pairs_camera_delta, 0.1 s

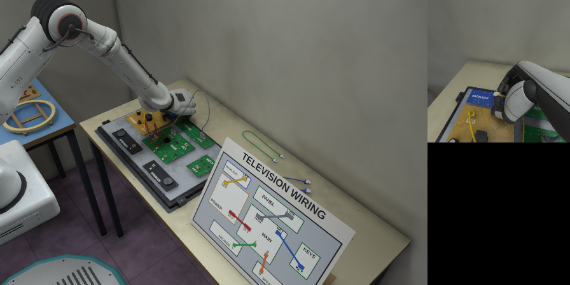R -164 -129 1527, -28 34 90, 85 -35 40, 2, tips 25 49 154, 26 82 157, 9 62 96, -14 59 85, -30 57 77. Base. Camera 967, 0 -74 -67

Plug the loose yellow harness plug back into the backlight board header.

position x=-1 y=-2 z=-2 rotation rx=+0.1 ry=+0.0 rz=-0.1 grip=-2 thumb thumb_x=+0 thumb_y=+3 thumb_z=-1 index index_x=+0 index_y=-3 index_z=-2 middle middle_x=+0 middle_y=+0 middle_z=+0 ring ring_x=+0 ring_y=+0 ring_z=+0 little little_x=+1 little_y=+0 little_z=+0 | base forward=+0 left=+0 turn_left=+0.0
